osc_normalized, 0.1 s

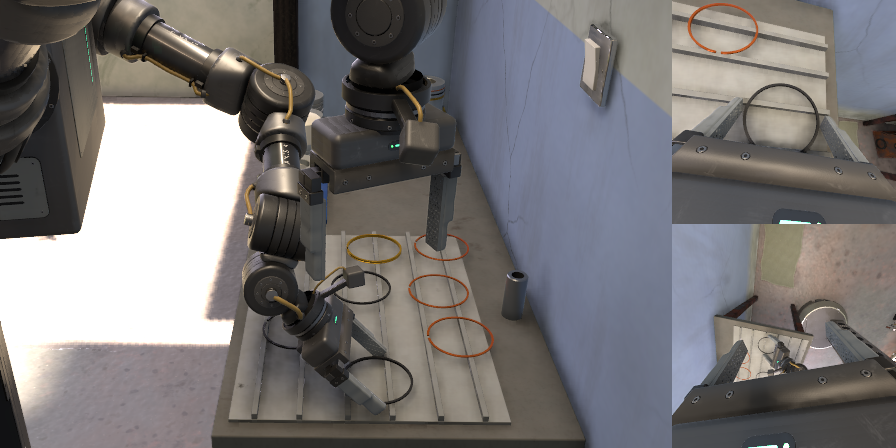R 418 -402 375, 0 0 -100, -97 -26 0, 110. L 491 -156 20, 68 -18 -71, -26 -97 0, 110. Base. Camera 270 -943 700, 17 86 -47, 98 -19 2

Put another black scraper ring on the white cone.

[0.000, 0.000, 0.000, 0.000, 0.000, 0.000, -1.00, 0.000, 0.000, 0.000, 0.000, 0.000, 0.000, -0.81, 0.000, 0.000, 0.000]
